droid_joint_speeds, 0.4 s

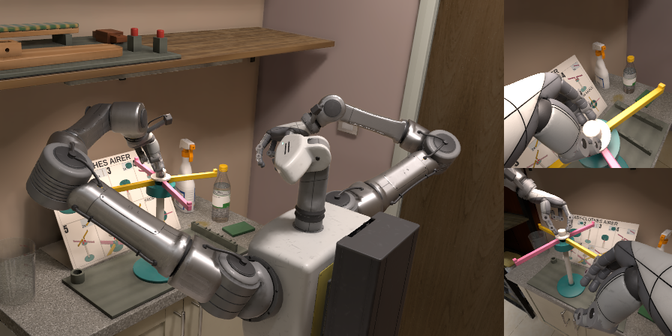R joints 89 129 -62 132 -40 55 -149, 333 -255 365, -6 58 -81, 99 10 0, 34, tips 15 26 134, 25 76 135, 7 76 136, -11 43 71. L joints 113 54 -86 90 -58 50 -151, 565 -57 332, -23 -31 -92, -81 59 0, 27, tips 15 -30 134, 25 -72 135, 6 -74 134, -11 -45 61. Torso joints 636. Base. Camera -482 1005 922, 53 -77 -36, -80 -59 8

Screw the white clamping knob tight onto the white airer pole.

[-0.01, -0.01, 0.00, 0.00, -0.01, -0.01, 0.00, 0.67, 0.000, 0.000, 0.000, 0.000, 0.000, 0.000, 0.000, 0.000, 0.000, 0.000, 0.000, 0.000, 1.03, -0.25, -0.85, 0.36, -0.81, 0.11, 2.73, 0.64, -0.003, 0.015, -0.001, 0.003, -0.009, 0.000, 0.000, -0.004, 0.003, 0.000, 0.002, 0.019, 0.002, 0.000, 0.000, 0.000]
